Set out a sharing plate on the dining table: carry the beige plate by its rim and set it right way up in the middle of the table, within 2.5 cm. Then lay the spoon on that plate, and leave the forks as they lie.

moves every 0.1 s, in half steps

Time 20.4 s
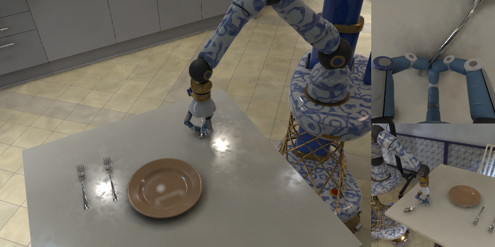C541 R497719495500600500600500494005t500484632i506504632m493505632e553610533

R499446498
R499446496
R498450494
R498462494
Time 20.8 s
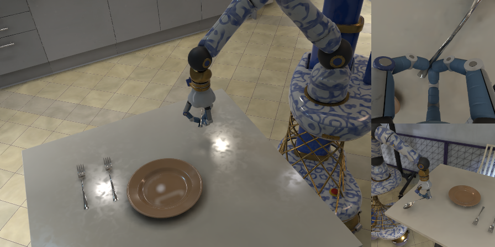C541 R496708495500600500600500494005t500485632i506504632m493505632e557606533

R499474496
R499488496
R499496498
hold
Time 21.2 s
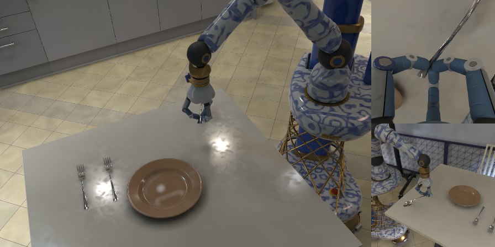C541 R496704494500600500600500493005t500485632i506504632m493505632e558605533

hold
R499492486498496501500
R495484465497490503500
R490480442496484506500
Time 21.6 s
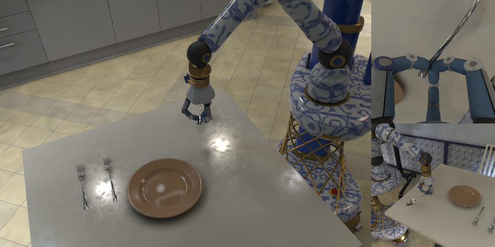C541 R495702489498600498600502499005t500485632i506504632m493505632e558605532

R486478424494482507500
R484482410493478509500
R484484403494476511500
R483488401494476511500
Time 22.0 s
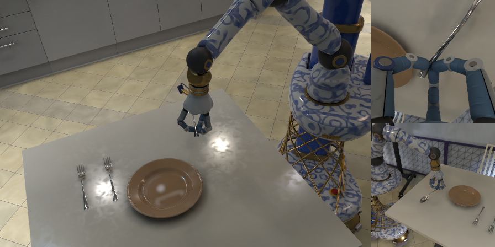C541 R491698469492599493598509515005t500485632i506504632m493505632e555608525

R482492400494476511500
R484496399494476511500
R485498401494476511500
R483500401494476513500
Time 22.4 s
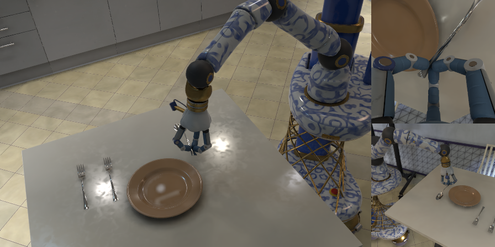C541 R488698447487598487593517532005t500485632i506504632m493505632e550615514

R481504402494476513500
R483510401494476513500
R484516403495478515500
R484526408495478515500
